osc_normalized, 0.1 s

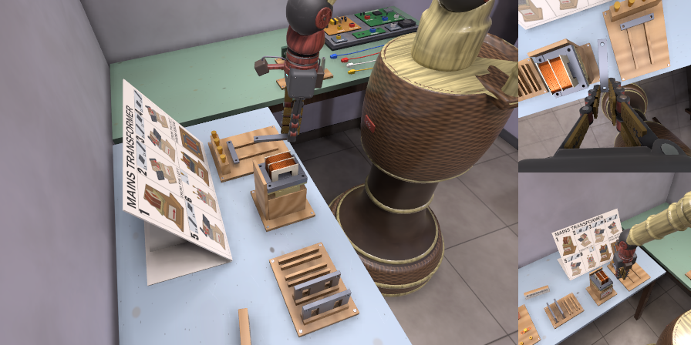R 490 129 171, 10 -2 -100, -17 -99 0, 15. Base. Camera 669 705 680, -11 -67 -73, -97 22 -6

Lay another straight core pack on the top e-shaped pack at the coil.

[0.002, 0.052, -0.011, -0.011, 0.007, 0.113, 1.00, 0.000, 0.000, 0.000]
